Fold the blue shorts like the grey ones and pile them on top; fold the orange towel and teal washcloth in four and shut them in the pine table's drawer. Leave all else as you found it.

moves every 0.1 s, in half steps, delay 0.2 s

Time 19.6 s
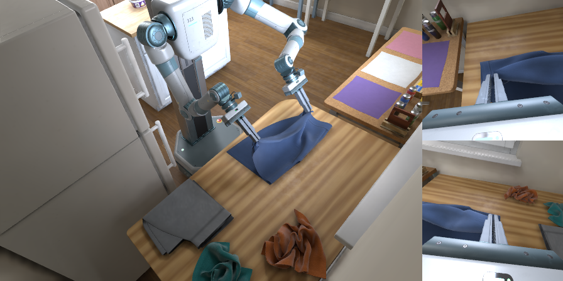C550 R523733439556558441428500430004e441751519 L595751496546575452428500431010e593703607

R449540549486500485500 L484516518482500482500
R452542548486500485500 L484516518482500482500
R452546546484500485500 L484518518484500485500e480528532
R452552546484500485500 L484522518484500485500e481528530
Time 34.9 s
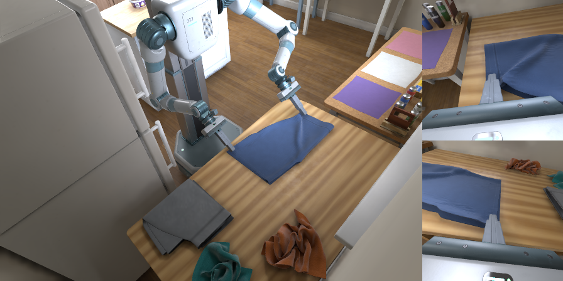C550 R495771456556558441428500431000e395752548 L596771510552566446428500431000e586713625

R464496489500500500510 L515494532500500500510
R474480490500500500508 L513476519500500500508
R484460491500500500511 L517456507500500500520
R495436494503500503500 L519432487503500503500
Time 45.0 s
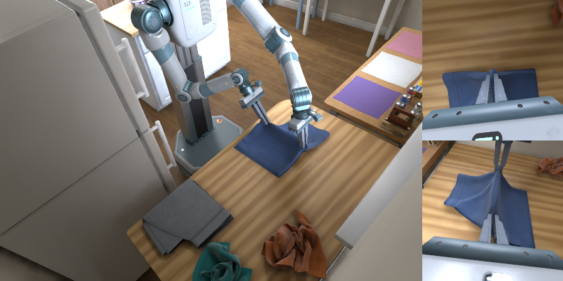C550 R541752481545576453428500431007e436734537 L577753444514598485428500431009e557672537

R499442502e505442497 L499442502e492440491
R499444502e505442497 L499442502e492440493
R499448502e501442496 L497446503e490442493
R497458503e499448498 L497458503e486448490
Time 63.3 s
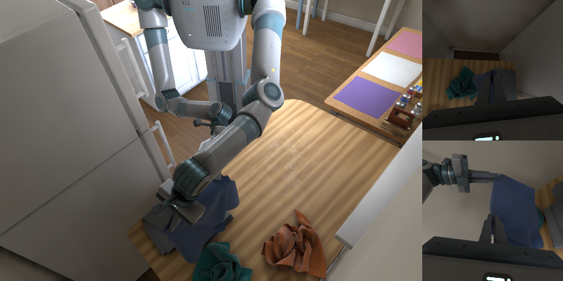C550 R483695366492524403474593525007e426704485 L446696329458591493426470560007e523641403

R499558504e500554500 L498558506e487554502
R499552504e501552498 L498550506e489550501
R499548504e501550496 L498546506e489548501
R499546504e499550496 L499546504e489546501
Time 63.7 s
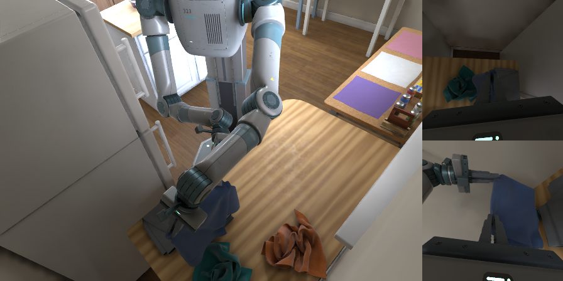C550 R483705366492524403474593525007e426713485 L446707329458591493426470560007e523650404

R499548504e499550496 L499546504e487546500
R499548504e499550496 L499548504e487546500
R499542504e500548494 L499540504e490544499
R499526504e500540492 L499526504e490534497
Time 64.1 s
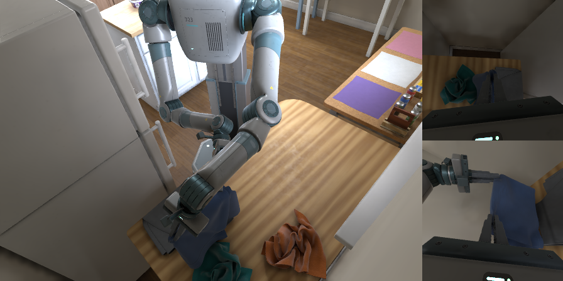C550 R483712366492524403474593525007e426719485 L446714329458591493426470560007e523657404

hold
hold
hold
hold
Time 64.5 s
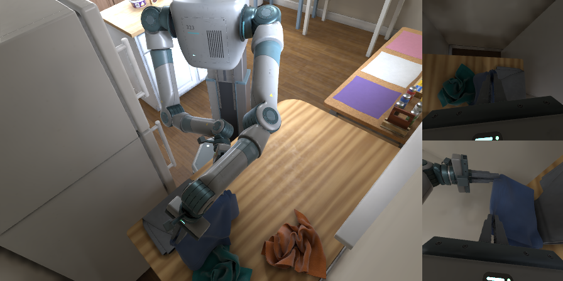C550 R482718366492524403474593525007e426726484 L446720329458591493426470560007e523663403

hold
R499500502
hold
hold
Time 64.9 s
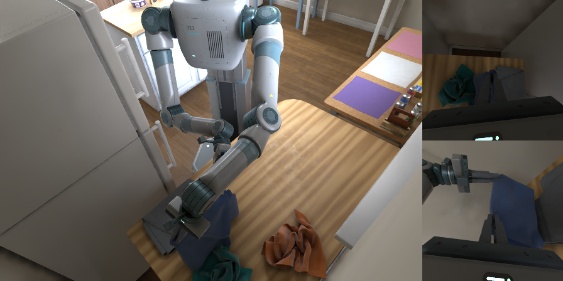C550 R483718366492524403474593525007e426727484 L446720329458591493426470560007e523663403

R491502503502500501500 L490502505
R482510505501502502500 L481508507499502498500
R470520510503502505500 L469518512497504497500
R464526514505502506500 L461524517
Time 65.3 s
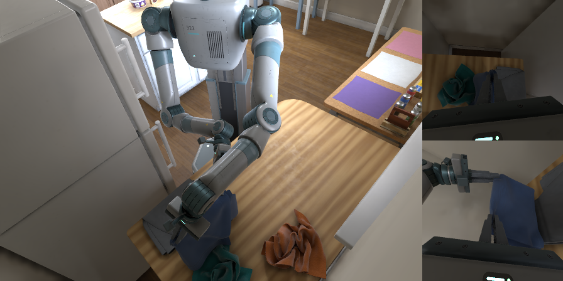C550 R482719366491524403473593525007e426727485 L445720329458591493426470560007e522663403

R461528524506502506500 L459528525495504496500
R463530531508502507500e468510517 L460530534495504496500
R464530537508502509500e467510519 L461528538495504496500
R466530538508502509500e467510519 L462528541495504496500
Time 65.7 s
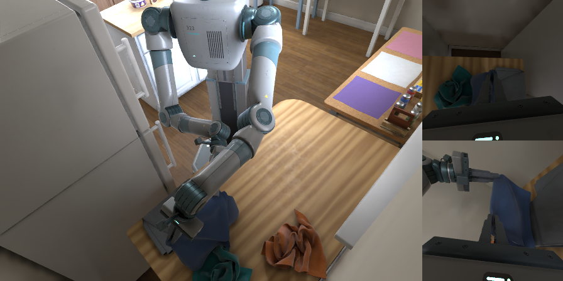C550 R476723368489526404471591528007e422729488 L439724331460591493426473562007e518666405

R466530538510502509500 L463530539495504496500
R466532538512502510500 L463532539495506496500
R464532537511502512500 L466530538493506496500
R466532538511502512500 L465532539493506496500
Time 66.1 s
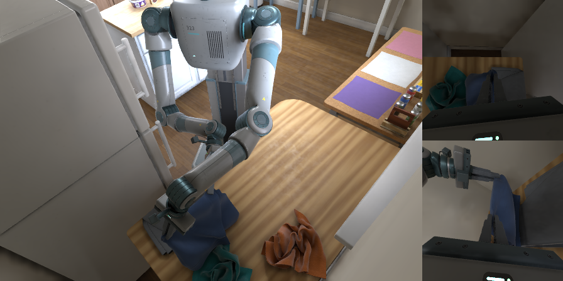C550 R471728374487531406466588533007e417730491 L433730337462592491427477564007e516670407

R466532538511502512500e471506518 L465532539493504496500
R466532538511502512500 L466530538493504496500
R469528532512500510500 L471526533495504496500
R477522527508500507500 L477522527495504496500
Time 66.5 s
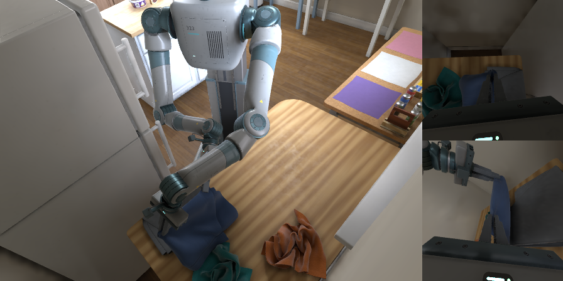C550 R465734379484536408461583539007e413732495 L427735343464593488428481567007e514674409

R487512517
R495506509503502503500
R499500504
L499498504
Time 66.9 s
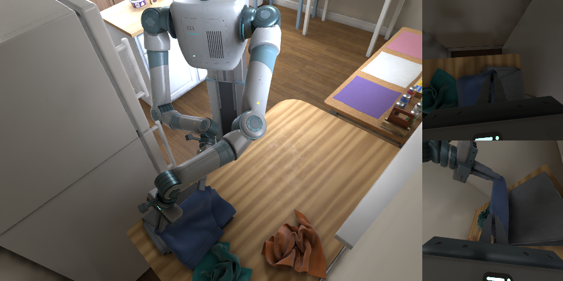C550 R461738383483539410458580543006e411733497 L424739347466593487429484569007e513676410

R499498502500500500500
hold
hold
hold
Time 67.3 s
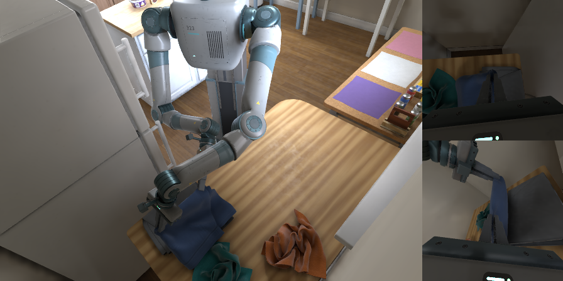C550 R461738383482540410458579544006e411733497 L424739347466593487429484569007e513676410

R495502509501500502500 L495502509499502498500
R489508515505500506500 L489508515497502497500
R480516525508500509500 L480516525495504496500
R472522531512502510500e479500508 L472524531493504496500
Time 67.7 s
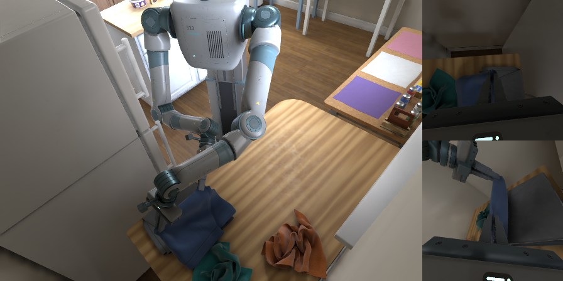C550 R461738384482540410457579544006e410733498 L423740347467593487430485569007e512676410

R467528534513502512500 L468528536493506496500
R467530534513502512500 L466530536493506496500
R466532536513502512500 L466532536492506493500
R468534536513502512500 L466534536492506493500
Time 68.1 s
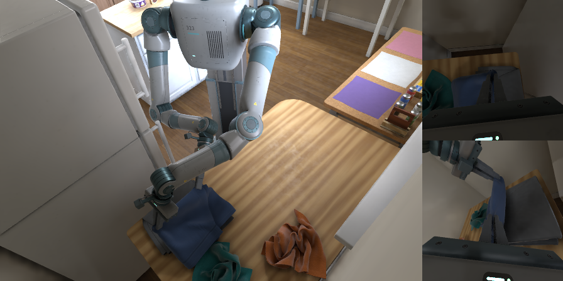C550 R457742388479544412454575548006e408733499 L420743351468594485431488571007e510679412

R469536534515502513500 L468534536492506493500
R469536534517502513500e485500508 L469534534491506495500
R469538532516502515500e486498506 L469536534491506495500
R469538532518502516500e486498504 L472536531489506495500
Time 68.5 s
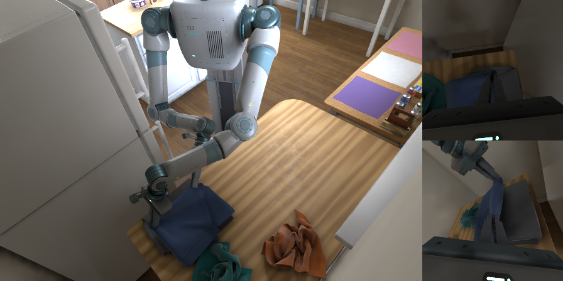C550 R451748394475549417449566555006e404734503 L413750357472594481433494574007e505682415

R471540533518504516500e491500503 L471538533489506495500
R472540531518504516500 L474538532490506493500
R477536527515504513500 L477534527491506495500e468508515
R481528521514502510500 L481526521493506496500
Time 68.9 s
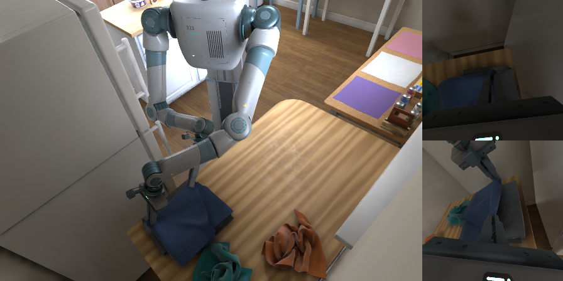C550 R446755399469555422444556561006e402734504 L409756362474594477435501576007e500685419

hold
L496506507
hold
L499500504
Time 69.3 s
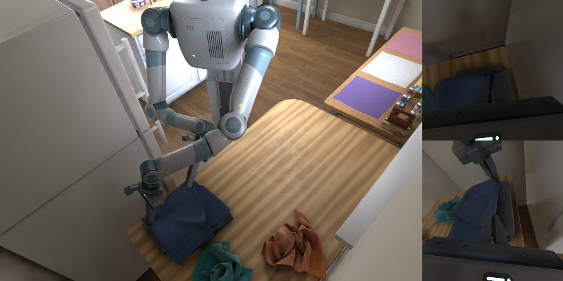C550 R443759402465558426442549565006e402734505 L406761365476593474437505578007e498686420

hold
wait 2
R496500507 L496502507497498497500
R490502512 L490506512492496493500
R487506515 L485508514488496490500
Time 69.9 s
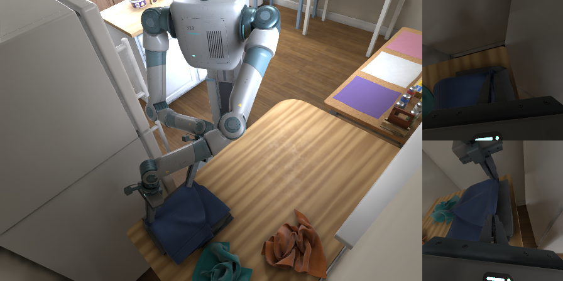C550 R443759402465558426442548566006e402734505 L406761365476593474437506578007e497686420

R485506516 L483508516486496490500
R485506516 L483510516486496490500
R487504515 L485510516488494490500
R490504512 L490508512492496493500
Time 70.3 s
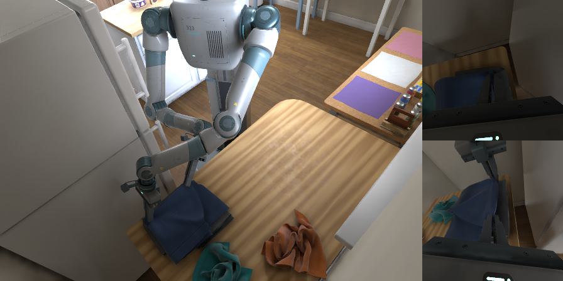C550 R441761404465558426442548566006e400734506 L403762367482593468436514576008e494686422

hold
R499500504 L496504505
hold
hold
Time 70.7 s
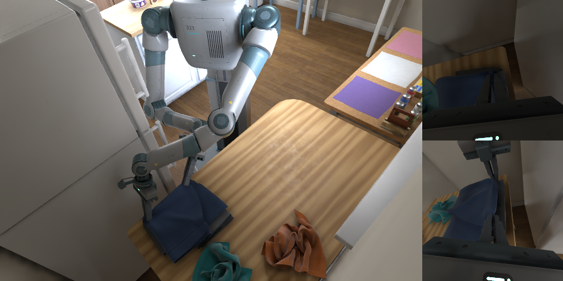C550 R439761405465558426442548565006e399735509 L402763368487592462435521573008e489685425

hold
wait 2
R499498504499500502516 L496502507501500502514
R496496507499500502528 L493500508501500502526
R493494508 L493498510
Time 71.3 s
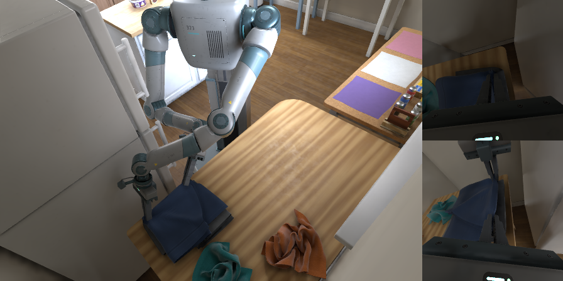C550 R439761405465558426442548565009e399735509 L402763368487592462435521573014e488685425

R493490508500500500510 L496492507499500502511
R496490507 L498490508
R498490508 L500490506
R501482509e494496494 L503480509500500500500
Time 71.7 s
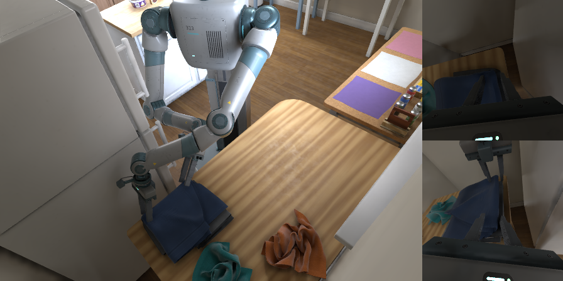C550 R438760406465558426442548565045e398735510 L400763370486592463435520573045e488686425

R507470511 L507468511
R512450514 L514450515
R520436517 L520436517
R526428512e521496473 L528428513
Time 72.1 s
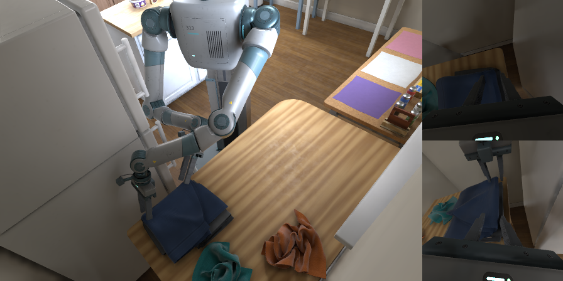C550 R439756408465558426442548565045e397734509 L401759371486592463435520573045e490685424

R532426506e528494463 L532426506
R540428493e537490453 L540428493
R545432484e547490448 L545432484
R544442480e547488449 L544442480
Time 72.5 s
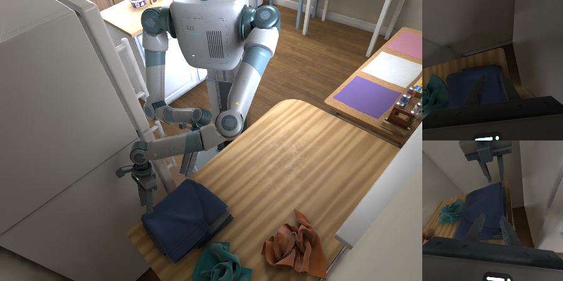C550 R442746409465558426442548565045e400734506 L405748372486592463435520573045e496683420

R537456480 L539456481
R523472486 L525472487
L512484495
hold
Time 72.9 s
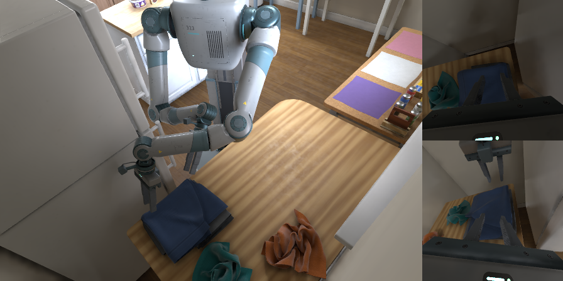C550 R449737405465558426442548566045e408732497 L412739369486592463435520573045e504680414

hold
R501498502
hold
hold
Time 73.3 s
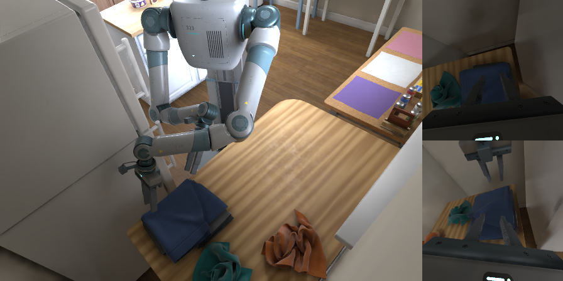C550 R450736405465558426442548566045e409732497 L412738368486592463435520573045e504679414

hold
R502498501
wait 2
R501498502 B500500502
R501498502 B498500510
B497500521
B495499533
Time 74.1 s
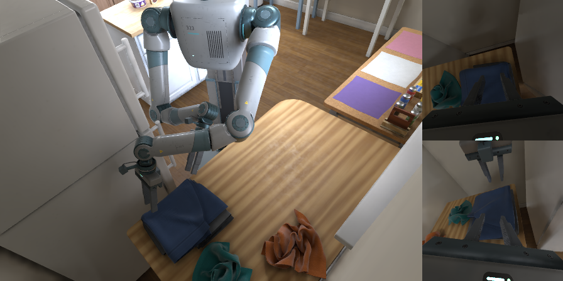C550 R451736405465558426441548565045e409732496 L413739368486592463435520573045e504679414

B494499543
B492499552
B491499560
B490498567
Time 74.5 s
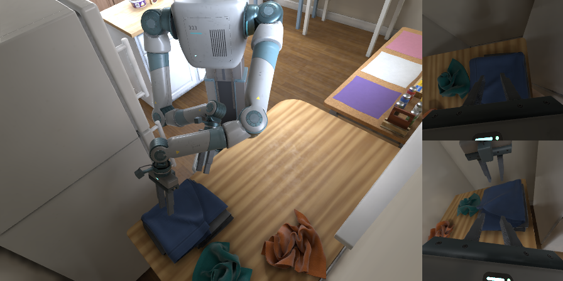C550 R469736404475558422433548557045e416732489 L436739363491592461426520564045e521679420

B489498572
B488498576
B488499579
B488499580
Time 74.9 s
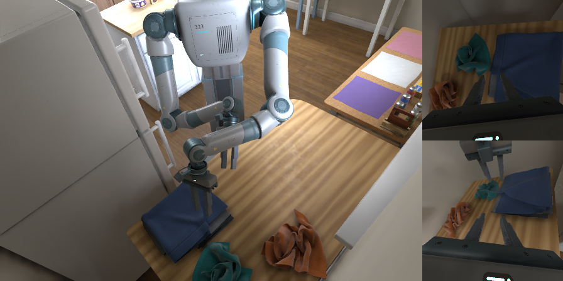C550 R499736408492558419423548542045e429732480 L476739361500592460414520547045e546679435

B489498578
B489498575
B489498571
B490499565
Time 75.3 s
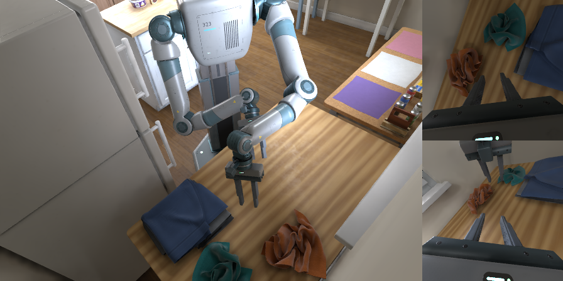C550 R530736420511558419415548522045e445732473 L519739368509592461405520525045e570679457

B492499557
B493499548
B494499539
B496499529
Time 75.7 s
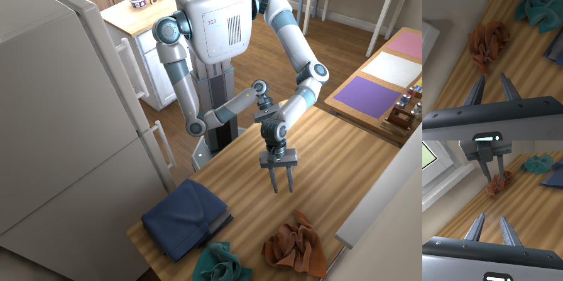C550 R549736432524558422413548509045e456732471 L546738379515592463402520510045e582679473

B498500518
hold
hold
hold
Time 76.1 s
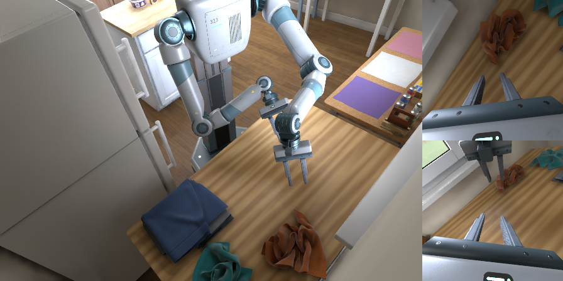C550 R558736438530558424412548502045e463732470 L559738386518592464402520502045e588679484

hold
hold
hold
hold
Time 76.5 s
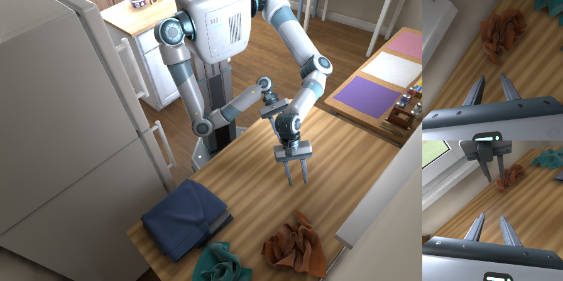C550 R557736438530558424412548502045e462732470 L558739385518592464402520502045e588679484

hold
R498498499
R496496499501498502500e499500502
R494496494503496505500e498502506
R490496491505492510500e497504510
R488494486507490512500e494508513
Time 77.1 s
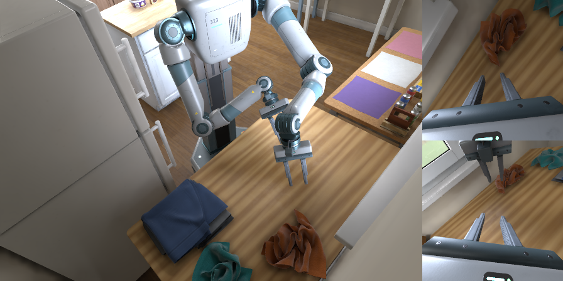C550 R557736437530558424412547502045e462732471 L558738385518592464402520502045e588679484

R483492480508486515500e493508517
R478490477510482516500e490510520
R471490470509480517500e487512523
R464490468509476517500e485514527
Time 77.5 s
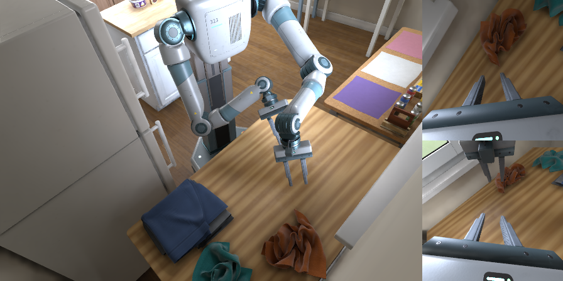C550 R555736435530564429409541498045e461733473 L558739385518592464402520503045e588679484

R457488462507474517500e483514528
R450486460505472516500e482514532
R444486458504470516500e481514534
R436486455501468517500e479514535
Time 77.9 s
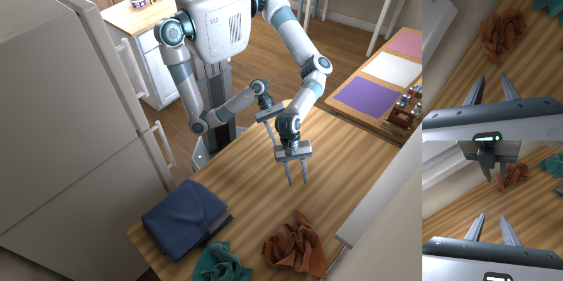C550 R549734429533570437406532487045e458736478 L558739385518592464402520502045e588679484

R430486456497466516500e478514537
R422486455494468513500e476514537
R417486456490468512500e476514539
R414486459488470513500e476512537
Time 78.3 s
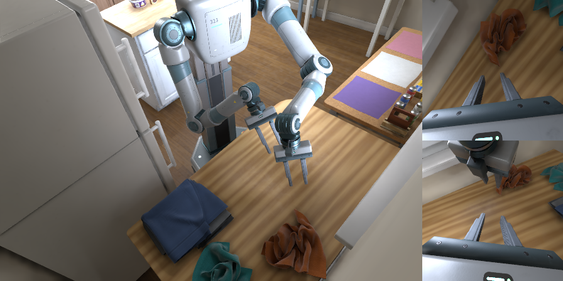C550 R539732421538574445408524470045e454738484 L558738385518592464402520502045e588679484

R414486461486472512500e479510535
R412488467484474512500e479510535
R415488470482478511500e479508533
R420488475482480511500e481508530
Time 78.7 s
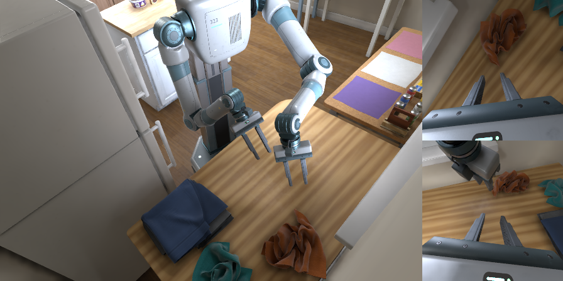C550 R527730415542574447412517455045e451740489 L558738385518592464402520502045e588679484

R429490480484482512500e484506526
R438490485484486510500e487504521
R449492489487490509500e490504518
R460494494490492505500e494502513
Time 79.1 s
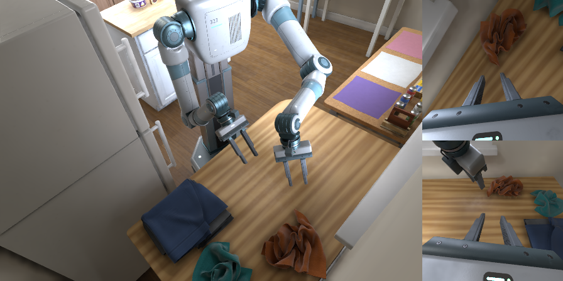C550 R512728410545571446419506442045e446741495 L558738385518592464402520503045e588679484

R474494496e498500508
hold
R496498501499500502500
hold
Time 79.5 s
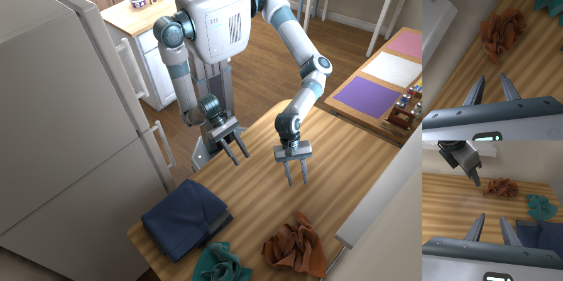C550 R506728409545570444422501438045e445742497 L558739385518592464402520502045e588679484

R499498502
hold
hold
L502502499495506503500
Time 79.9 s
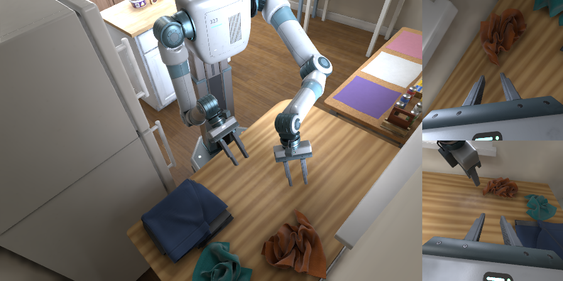C550 R505728409545570444422500438045e445742497 L558739385518592464402520502045e588679484

L506508494492510506500
L512516487486518512500
L513520483480524517497
L517524480476530518500
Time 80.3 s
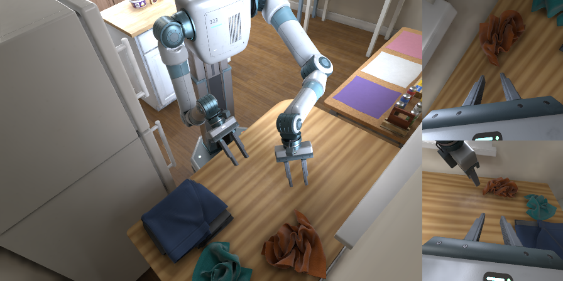C550 R505728409545570444422500438045e445742497 L559740384513591460402517507045e590681486

L517524478473532519500
L517524478473532519500
L517524480473532519500
L515522479473532519500
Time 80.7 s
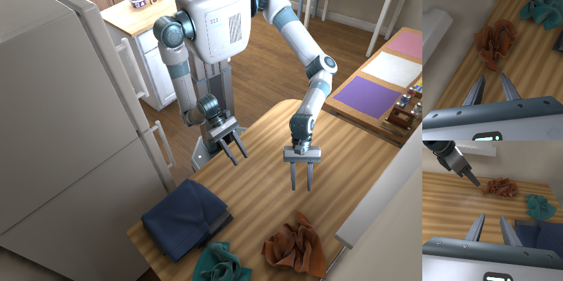C550 R505728409545570444422500438045e445742497 L562744380496585448403509522042e598687494

L516524482475532520500
L517522480475530520500
L516520482475530520500
L515516484476526516500
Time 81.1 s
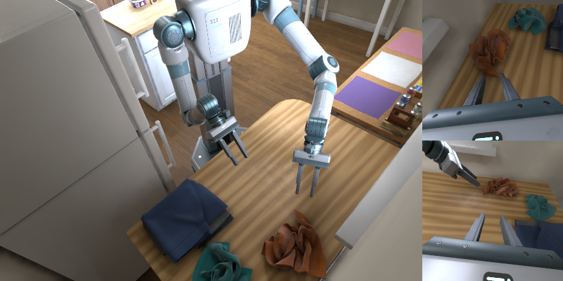C550 R505728409544570444422500438045e445742497 L564749377476576440408502539042e602691500

L514512490482520511500
L508506494488512507500
hold
hold
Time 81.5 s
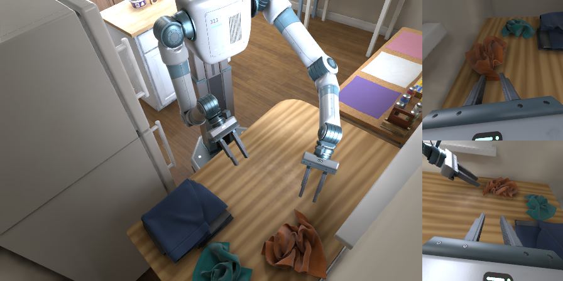C550 R505728409544570444422500438045e445742497 L566751374463567436413500550042e601694501

hold
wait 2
R499502502 L499502502
R499516502e501518498 L499516502e499512496
R499534502e500536500 L499534504e499532496
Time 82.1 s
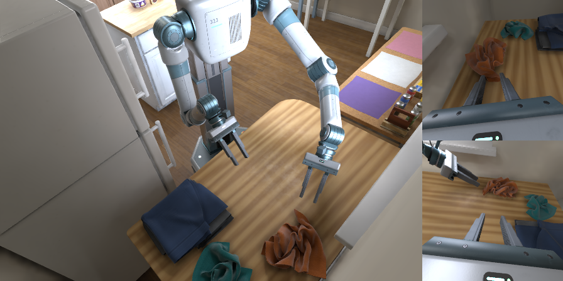C550 R505728409544570444422500438045e445742497 L566752374462566435414500551042e601694502

R499552502e499550502 L499552504e497548497
R499560502e496554505 L499560502e493556496
R499560502e496554505 L499560502e493556496
R499556502e499554502 L498554501e495554496
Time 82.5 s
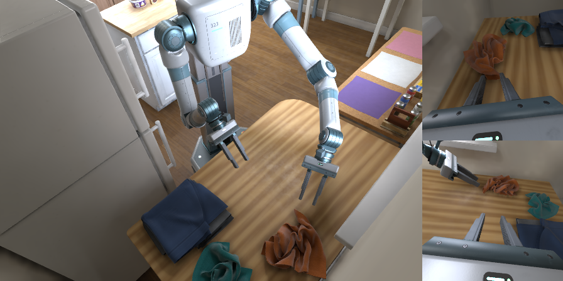C550 R505735409544570444422500438045e445748498 L566759374462566435414500551042e601700501

R499548502e503554497 L498548501e497552497
R499536502e508552488 L499536502e503548497
R499520502
hold
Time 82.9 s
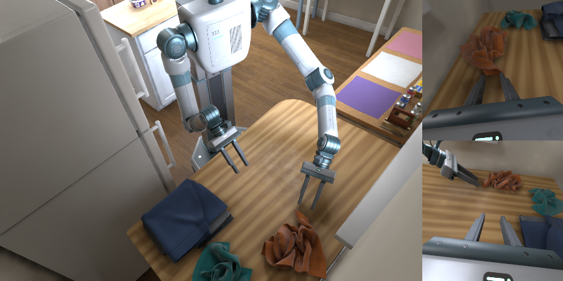C550 R505744409544570444422500438045e445757498 L566768374462566435414500551042e601709501

hold
hold
hold
hold
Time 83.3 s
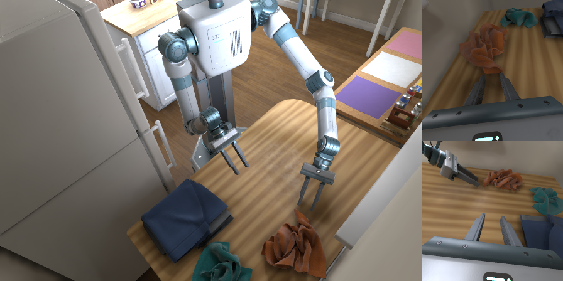C550 R505745409545570444422500438045e445759497 L566769374462566435414500551042e601711501

L495500496
L492500491
L488502484
L484502476
